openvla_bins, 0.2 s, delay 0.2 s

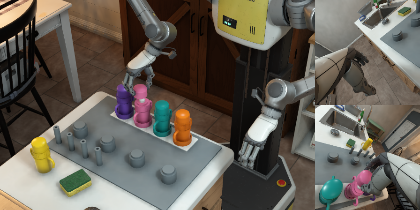R -65 -60 1948, 3 79 61, -92 26 -29, 42, tips 14 21 134, 27 79 136, 6 79 135, -11 47 60. L 315 163 1744, 3 77 63, 63 -51 59, 84, tips 10 -1 134, 25 -101 135, 7 -101 135, -11 -101 132. Base. Camera 1366, -3 -78 -63

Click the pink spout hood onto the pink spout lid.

129 134 134 128 128 128 67 128 128 128 128 128 128 128 128 128 128 128 128 128 129 128 128 128 128 206 128 128 128 128 128 128 128 128 128 128 128 128 128 128 128
